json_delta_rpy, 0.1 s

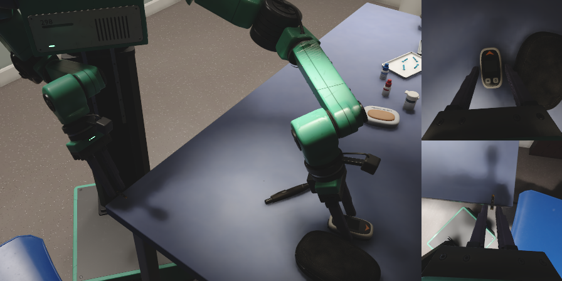R 332 4 9, 36 30 -88, 63 -77 0, 16. L 547 452 22, 24 37 -90, 84 -55 -1, 54. Camera 1014 68 706, -74 17 -65, 22 97 -1

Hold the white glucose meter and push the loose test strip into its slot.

{"right": {"position": {"x": -0.1, "y": 0.3, "z": -0.5}}, "left": {"position": {"x": 0.6, "y": 0.7, "z": -1.3}}}
